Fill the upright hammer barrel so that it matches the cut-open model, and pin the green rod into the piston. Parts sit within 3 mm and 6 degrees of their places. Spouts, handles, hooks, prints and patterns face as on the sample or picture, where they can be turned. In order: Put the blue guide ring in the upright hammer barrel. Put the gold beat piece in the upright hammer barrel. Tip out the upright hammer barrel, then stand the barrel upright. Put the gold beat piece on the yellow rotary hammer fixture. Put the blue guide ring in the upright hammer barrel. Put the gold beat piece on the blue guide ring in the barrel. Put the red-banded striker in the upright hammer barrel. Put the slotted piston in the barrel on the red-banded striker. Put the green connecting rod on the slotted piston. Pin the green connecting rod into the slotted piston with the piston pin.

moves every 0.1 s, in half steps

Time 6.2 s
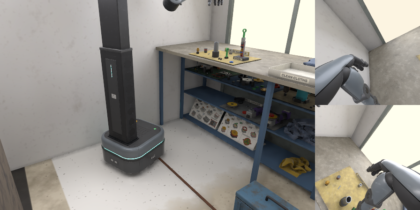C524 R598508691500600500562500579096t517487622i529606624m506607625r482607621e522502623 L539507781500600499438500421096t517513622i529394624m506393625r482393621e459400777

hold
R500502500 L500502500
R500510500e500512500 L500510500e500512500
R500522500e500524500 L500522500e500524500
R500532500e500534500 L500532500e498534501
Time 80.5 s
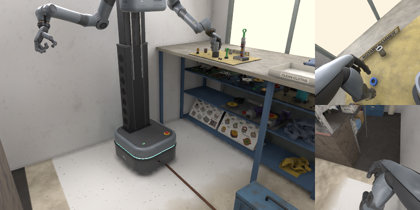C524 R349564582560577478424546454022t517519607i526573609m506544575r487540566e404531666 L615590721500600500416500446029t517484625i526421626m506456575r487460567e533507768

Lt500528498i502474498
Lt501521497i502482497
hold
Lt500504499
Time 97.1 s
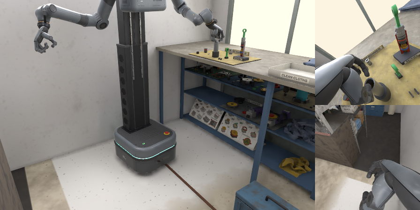C524 R349564582560577478424546454022t517519607i526573609m506544575r487540566e404531666 L610572692504600498417502444013t517475608i525436609m506456566r487458558e546513761

L499466530501498502500t501510500i502486500m500501508r500502508
L503464557501496504500t500505500m500500506
L505474580503494503500t500501500m500499504r500500504
L507490585503494503500
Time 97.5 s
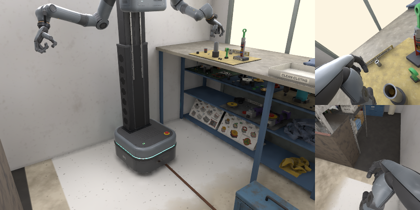C524 R349564582560577478424546454022t517519607i526573609m506544575r487540566e404531666 L611565705502600500419502441025t517483608i527425609m506456574r487460565e539507766

L508504576501494504500
L507508546m500500501r500500501
hold
hold
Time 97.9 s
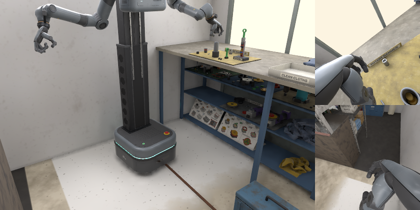C524 R348564582560577478424546454022t517519607i526573609m506544575r487540566e404531666 L612565713501600500420501439025t517483608i527425609m506456575r487459567e534504769

L501504502
hold
R501500504 Lt513492503i501493502m500500505r500501501
Lt536475502i502473508m500489531r500499518
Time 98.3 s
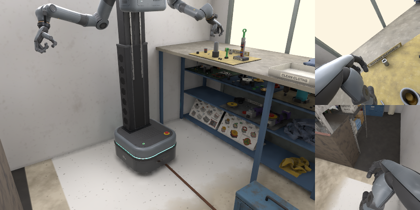C524 R349564582560577478424546454022t517519607i526573609m506544575r487540566e405531666 L612565713501600500420501439024t525479610i527421611m506456578r487460568e534504769

Lt548454491i505448498m500446550r499477545
Lt538439474i506443484m500403528r494426546
Lt507437464m500404493r491401512
Lt490457473i502486490r493421485
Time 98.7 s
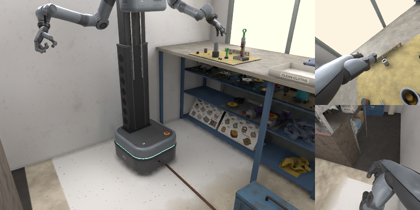C524 R349564582560577478424546454022t517519607i526573609m506544575r487540566e404531666 L612565713501600500420501439034t571410581i533360599m506358612r480377613e533504769

Lt488480488i500496496m500489492r497472487
Lt493497501i500503503m500509507r500496497
Lt495508510i499510510m500549522r503528516
Lt488515515i497523518m500592498r507577508
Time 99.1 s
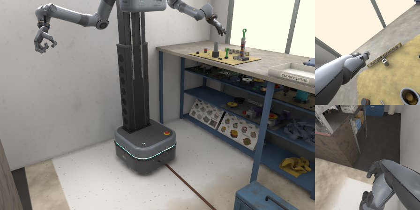C524 R349564582560577478424546454022t517519607i526573609m506544575r487540566e404531666 L612565713501600500420501439013t559403582i532366605m506383624r481379614e533504769

Lt480519515i497526518m500592457r508596468
Lt480517512m500557443r505568444
Lt486508504i499510505r501523449
Lt494505501m500502487
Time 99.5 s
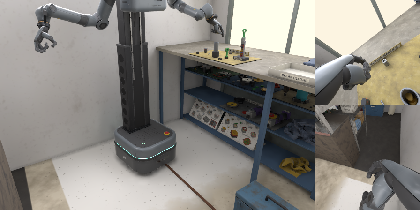C524 R349564582560577478424546454022t517519607i526573609m506544575r487540566e404531666 L612565713501600500420501439000t538421595i530388620m506461572r487463567e533504769

Lt497502500m500500493r500499493
L497502499t499501499m500499495r500500497e519502495
L486502480t499501500e525506492
L471500458500502500500e530518484
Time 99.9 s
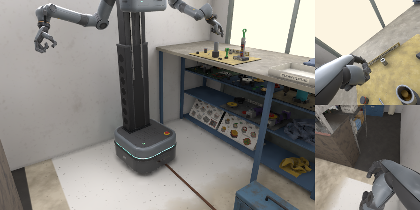C524 R349564582560577478424546454022t517519607i526573609m506544575r487540566e404531666 L610565709501600500420501440000t535423594i530389620m506460565r487463559e535504769

L457500435e538528477
L449504423499502503500e547538467
L450508421499504503500e549544461
L452512426e545546457
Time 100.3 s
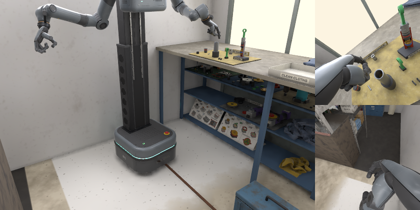C524 R349564582560577478424546454022t517519607i526573609m506544575r487540566e404531666 L599566692500600500419500441000t535423594i530389620m506460565r487463559e542510764

L460512441499502503500e537542458
L471512458e529534463
L486508480e518522476
L494504496e510512487
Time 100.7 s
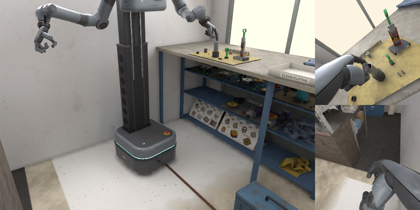C524 R349564582560577478424546454022t517519607i526573609m506544575r487540566e404531666 L594568684500600500419500442000t535423594i530390620m506460565r487463559e547516758

L499502503
hold
L500504504500502500500
L500516504503502497500
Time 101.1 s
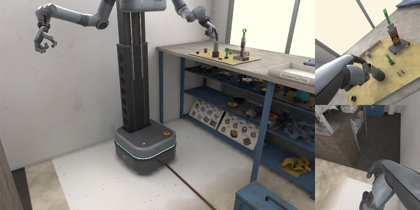C524 R349564582560577478424546454022t517519607i526573609m506544575r487540566e404531666 L594568684500600500418500442000t535423594i530390620m506460565r487463559e547516758

L500526506504500494500
L500532504503500492500
L499532503504500494500
L499524503503500497500
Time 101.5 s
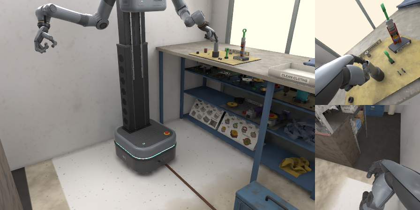C524 R349564582560577478424546454022t517519607i526573609m506544575r487540566e404531666 L594574684504600504418506442000t535423594i530390620m506460565r487463559e548517757

L499518503
L500516504
L501512504
L499510503
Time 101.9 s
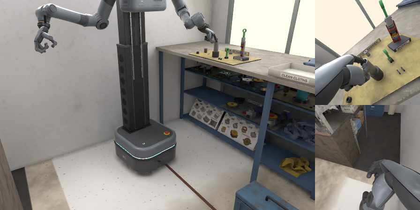C524 R349564582560577478424546454022t517519607i526573609m506544575r487540566e404531666 L595577685504600504418506442000t535423594i530390620m506460565r487463559e548518756

L499508503
hold
hold
Li500501500
hold
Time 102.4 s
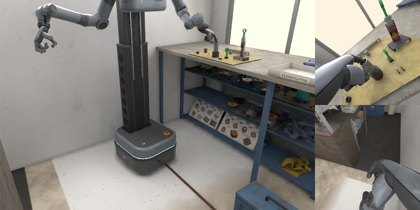C524 R349564582560577478424546454022t517519607i526573609m506544575r487540566e404531666 L594578685505600504418506442000t535423594i530390620m506460565r487463559e547518756

hold
L501504504i500501501
hold
hold
